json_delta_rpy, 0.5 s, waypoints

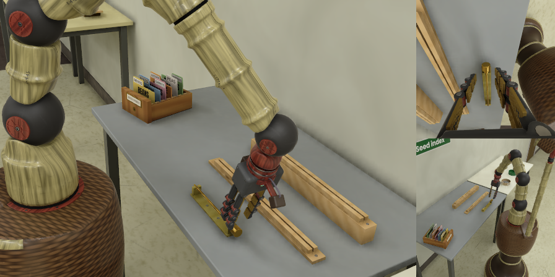R 205 -429 78, 21 30 -93, -83 56 0, 44. Base. Camera -656 -765 775, 79 39 -48, 46 -89 4

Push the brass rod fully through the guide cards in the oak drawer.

{"arm": {"position": {"x": -8.7, "y": -8.8, "z": -6.6}, "rotation": {"roll": -0.2, "pitch": 0.4, "yaw": 0.0}}, "base": {"forward": -0.1, "left": -0.1, "turn_left": 0.0}}
